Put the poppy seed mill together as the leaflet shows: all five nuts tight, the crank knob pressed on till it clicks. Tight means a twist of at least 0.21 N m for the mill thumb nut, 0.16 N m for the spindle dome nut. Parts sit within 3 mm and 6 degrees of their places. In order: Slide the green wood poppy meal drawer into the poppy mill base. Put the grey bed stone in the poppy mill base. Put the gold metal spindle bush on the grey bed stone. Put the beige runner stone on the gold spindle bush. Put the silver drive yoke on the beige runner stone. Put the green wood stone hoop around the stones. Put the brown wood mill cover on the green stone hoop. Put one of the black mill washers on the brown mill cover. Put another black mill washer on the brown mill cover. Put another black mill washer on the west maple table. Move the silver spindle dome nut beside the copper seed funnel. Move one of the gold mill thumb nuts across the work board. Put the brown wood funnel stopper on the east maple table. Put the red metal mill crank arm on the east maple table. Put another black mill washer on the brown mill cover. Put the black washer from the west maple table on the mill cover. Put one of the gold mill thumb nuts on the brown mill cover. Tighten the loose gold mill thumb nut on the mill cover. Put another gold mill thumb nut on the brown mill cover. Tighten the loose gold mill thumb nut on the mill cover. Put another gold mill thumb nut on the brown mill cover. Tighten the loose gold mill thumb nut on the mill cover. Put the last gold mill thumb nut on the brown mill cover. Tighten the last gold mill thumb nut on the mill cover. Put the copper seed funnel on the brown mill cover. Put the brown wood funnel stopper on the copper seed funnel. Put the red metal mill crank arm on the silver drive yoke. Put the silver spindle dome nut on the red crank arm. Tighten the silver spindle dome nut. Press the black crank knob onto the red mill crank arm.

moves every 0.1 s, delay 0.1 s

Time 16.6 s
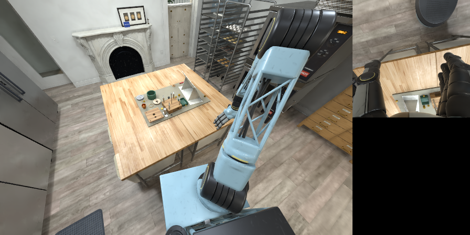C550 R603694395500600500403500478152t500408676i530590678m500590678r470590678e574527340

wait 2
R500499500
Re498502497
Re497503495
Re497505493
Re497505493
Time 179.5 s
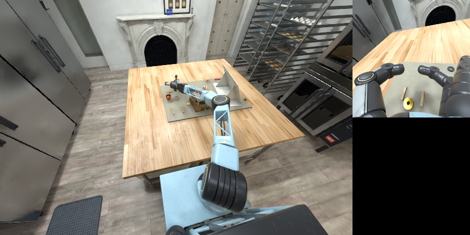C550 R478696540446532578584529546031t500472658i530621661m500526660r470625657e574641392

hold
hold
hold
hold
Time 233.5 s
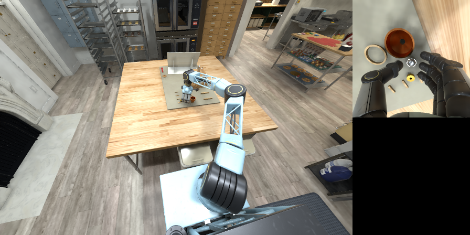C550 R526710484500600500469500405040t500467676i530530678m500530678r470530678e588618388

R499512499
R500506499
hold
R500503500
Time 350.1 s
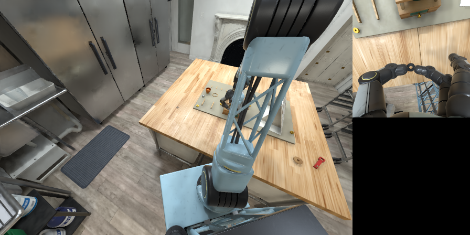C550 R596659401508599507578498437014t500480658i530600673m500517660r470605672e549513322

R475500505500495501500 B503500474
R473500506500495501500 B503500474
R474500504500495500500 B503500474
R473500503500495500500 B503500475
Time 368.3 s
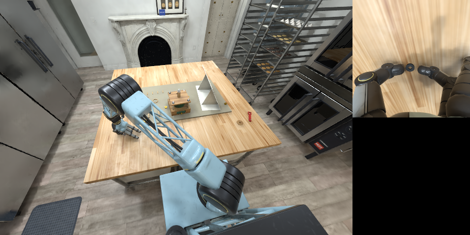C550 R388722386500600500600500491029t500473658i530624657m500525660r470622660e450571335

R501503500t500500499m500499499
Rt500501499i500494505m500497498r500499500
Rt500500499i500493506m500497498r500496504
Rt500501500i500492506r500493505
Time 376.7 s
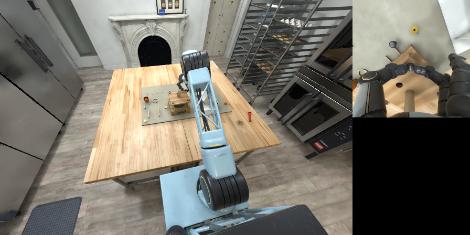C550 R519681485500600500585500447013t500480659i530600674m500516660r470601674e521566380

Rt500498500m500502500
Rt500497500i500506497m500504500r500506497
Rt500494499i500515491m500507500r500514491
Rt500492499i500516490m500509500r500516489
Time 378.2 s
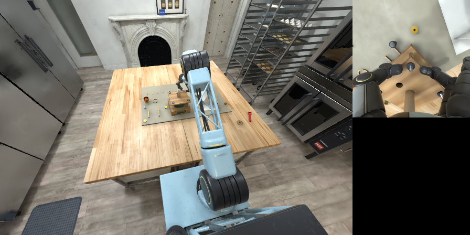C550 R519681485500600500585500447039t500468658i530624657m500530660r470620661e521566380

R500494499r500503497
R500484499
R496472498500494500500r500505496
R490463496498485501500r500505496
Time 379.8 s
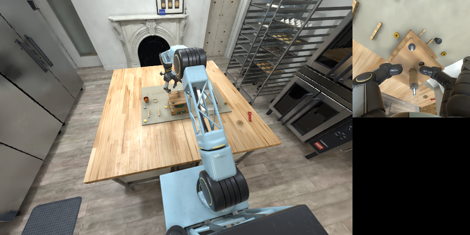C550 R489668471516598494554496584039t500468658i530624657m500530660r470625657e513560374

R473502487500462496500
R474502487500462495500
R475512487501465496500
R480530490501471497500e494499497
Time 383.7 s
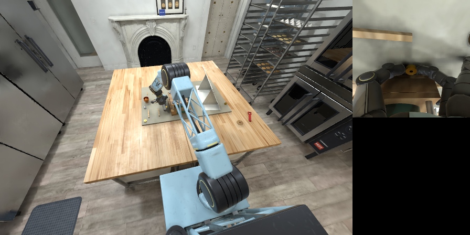C550 R472718463524597510476496597027t500473657i530624657m500523660r470625657e498578379

Rm500501500
Rt500503501m500502500
Rt500504501
Rt500500501m500498499
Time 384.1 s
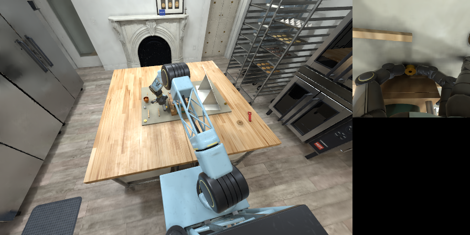C550 R472718463524597510476496597026t500474657i530624657m500523660r470625657e498578379

Rt500501499i500497503m500495498r500496503
Rt500503499i500493506m500492497r500493506
Rt500504499i500493506r500493506
Ri500492506m500494498r500492506
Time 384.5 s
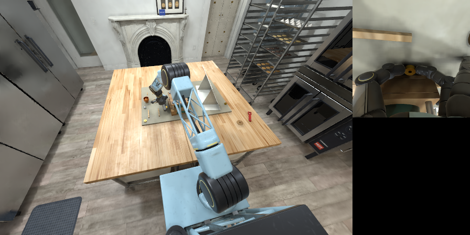C550 R472718463524597510476496597022t500474657i530622660m500519659r470620661e498578379

Rt500505499i500492506r500492506
Rr500492506
Ri500492506m500494498r500492505
R501502500t500505499r500492505
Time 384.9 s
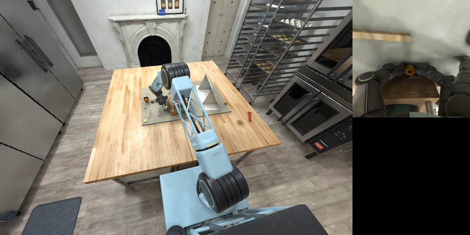C550 R472718463524597511476495597021t500474657i530620661m500519659r470611668e498578378

R501499500r500492505
R501496500t500506499i500492506r500492505
R501492500
R501488500i500492506r500496502
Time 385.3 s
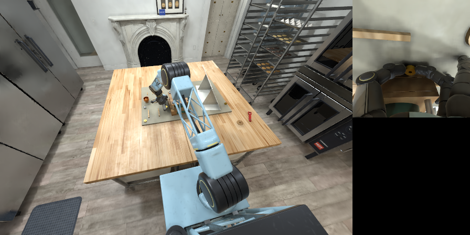C550 R472717463524597511476495597020t500476658i530615665m500519659r470601674e498577378

R500478500t500503499i500492505m500496499e506487496
R500467500500500500500t500502499i500494504m500497499r500502498e508480493
R500455500i500498501r500506496e509474489
R500447500500501500500r500508495e509472487
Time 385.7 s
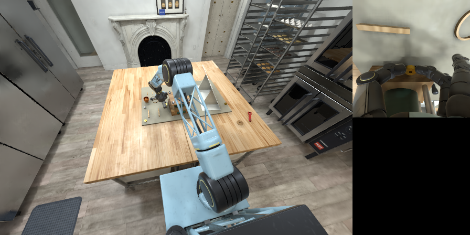C550 R472706463524596511476495597020t500476658i530606671m500519660r470599674e500571376

R502444502500504500500i500502498m500497499r500508496
R505445505499509500500t500501499i500504497m500498499r500507496
R508447510499517500500i500505497r500506496
R512452515499525500500i500506496r500505496
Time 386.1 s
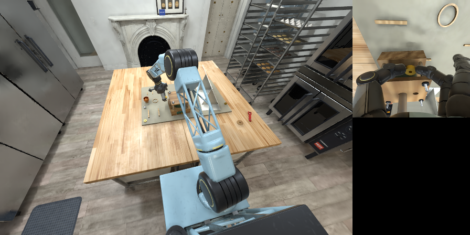C550 R473683465524597509485494599020t500476658i530609669m500519660r470609669e504560371

R516465519499531499500i500505497r500505497
R518479522499536499500
R517491522499536500500i500501500r500501500
R516497520500533500500t500502499i500498501m500497499r500498501
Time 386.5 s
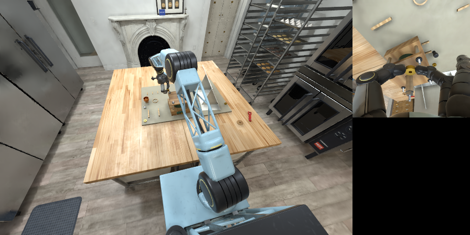C550 R480669472526597497531495595020t500475658i530615665m500519660r470615665e504564373

R513503515500525500500i500499500r500499501
R509507510500516499500i500501499r500499501
R504507504500508499500i500498501r500498501
R501503501500503500500r500501499
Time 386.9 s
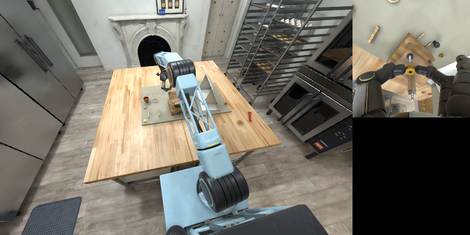C550 R484671478524596488560495580020t500475658i530615665m500519660r470614666e505575380

Ri500498502r500501499
Rr500500499
Ri500501500
Ri500502498
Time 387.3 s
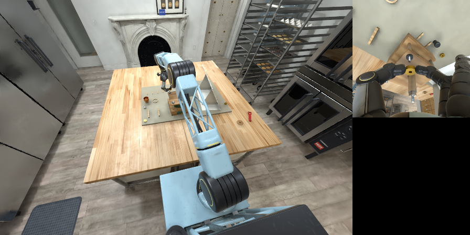C550 R484671478523597488561495579020t500475658i530613667m500519660r470612666e505576380

Ri500504496r500501500
Ri500504496
hold
hold
R499505500
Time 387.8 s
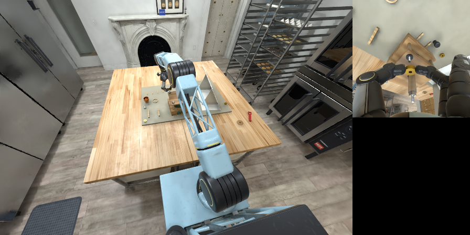C550 R484671478523597488561495579020t500475658i530612668m500519660r470613666e505576380

R498511499
R498512499i500507495r500501499
R499508500
R500507500
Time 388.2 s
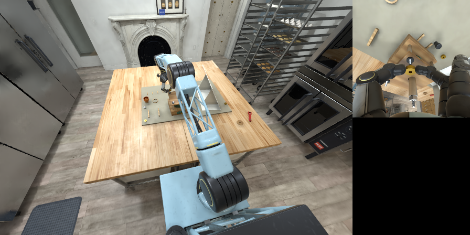C550 R484675478523597488561495579020t500475658i530613667m500519660r470613666e505578381

R500507500
hold
Rt500502500
Rt500501500m500498499
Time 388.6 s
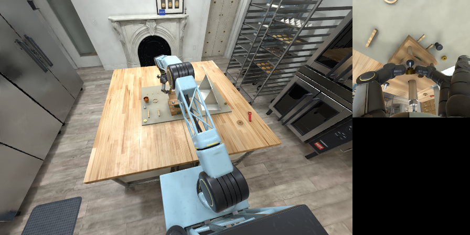C550 R484677478523596488561495579019t500476657i530617664m500518660r470614665e504579381

Ri500502498m500499500r500502499
Ri500503497r500503498
Rt500500501i500504497r500503498
Rr500503498
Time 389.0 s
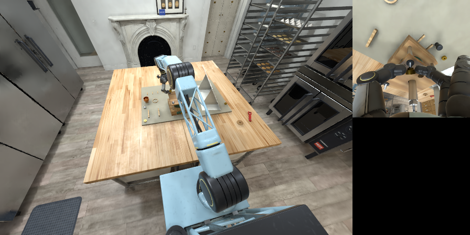C550 R484677478523597488561495579019t500477657i530616664m500519660r470616664e504579381

Ri500506495r500503498
Rr500502498
Rr500503497
R500501500
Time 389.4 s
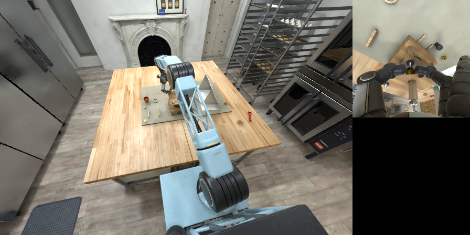C550 R484677478523597488561495579019t500476658i530620661m500519660r470620662e504579381

R500503500i500503498
R500506499m500499500
R500507499
R500506499t500501500i500503497m500502500
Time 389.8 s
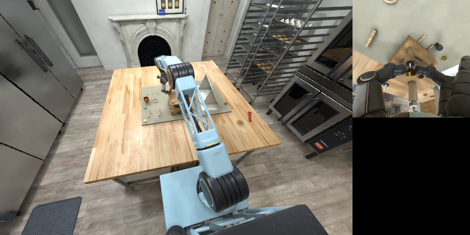C550 R484678478523597488561495579019t500476658i530622660m500519660r470618663e504579381

Rm500502500
hold
hold
hold
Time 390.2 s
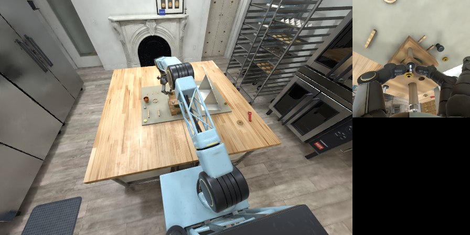C550 R484680478523597488561495579019t500477658i530624657m500520660r470618663e504580382

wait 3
R500493500t500497500m500503500
R501486500500499501500t500494500m500507500
R505483497502497505500t500492500m500509500
R509487493504496509500
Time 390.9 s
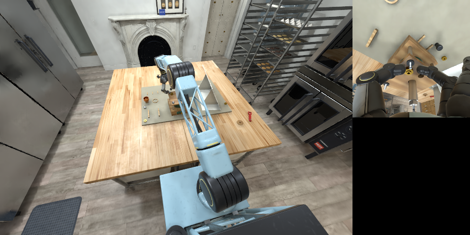C550 R484676478522597489560495580027t500474658i530624657m500524660r470618663e505578381

R512491490505495511500m500503500e530456486
R511495489505494512500
R510498491505495512500
R508498492504496510500
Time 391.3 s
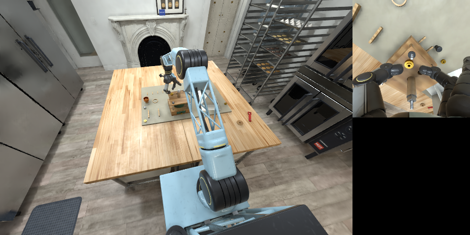C550 R488674474508600497554499584036t500469658i530624657m500529660r470618663e515562376

R505499495502497506500
R502500499501499503500
R500500501
hold
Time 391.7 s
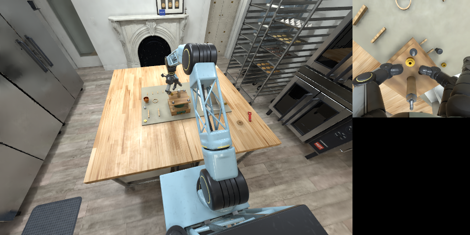C550 R490674472500600500551500586036t500469658i530624657m500529660r470618663e522556373

hold
hold
hold
R501508499
R501515498
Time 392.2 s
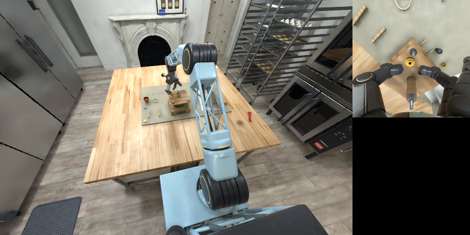C550 R490673472500600500551500586036t500469658i530624657m500529660r470618663e522556373

R500519498
R500517499
R500513500
R500509500
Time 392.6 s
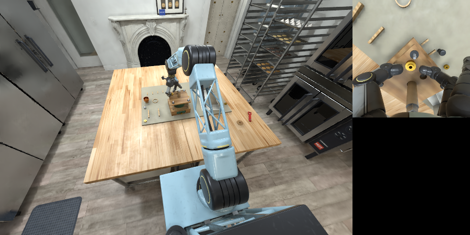C550 R490680472500600500551500586036t500469658i530624657m500529660r470618663e522558375

R500504500
hold
hold
Rt500499500m500501501
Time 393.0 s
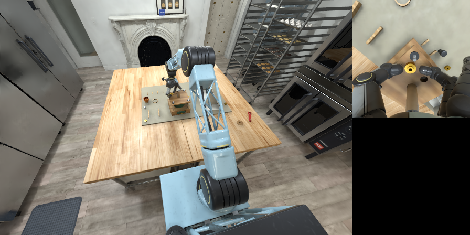C550 R490682472500600500551500586036t500469658i530624657m500529660r470618663e522559375

hold
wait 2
Rt500501501m500500501r500507494
Rt500505501m500496501
Rt500509501m500492501
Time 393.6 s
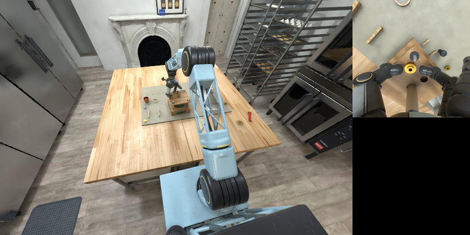C550 R490682472500600500551500586036t500469658i530624657m500529660r470620661e521559375

Rt500511500m500489500
Rt500506500m500493500
Rt500498499i500498502m500499499r500499500
Rt500499498i500494505m500496497r500495504
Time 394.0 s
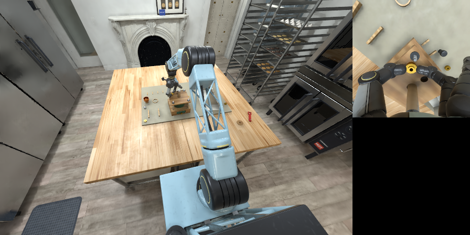C550 R490682472500600500551500586022t500477658i530624657m500522660r470624657e522559375

Ri500493506r500491507
Rt500502499i500492506m500495498r500492506
Ri500492506m500496499r500495504
Rt500503500i500492506r500498501
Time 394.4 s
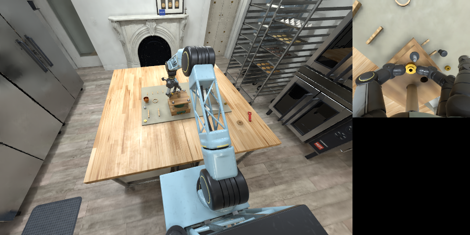C550 R490682472500600500551500586022t500475656i530616664m500521658r470610669e522559375

Ri500492505
Ri500492505m500496499
Ri500492505m500495499r500501499
R500497500i500492505
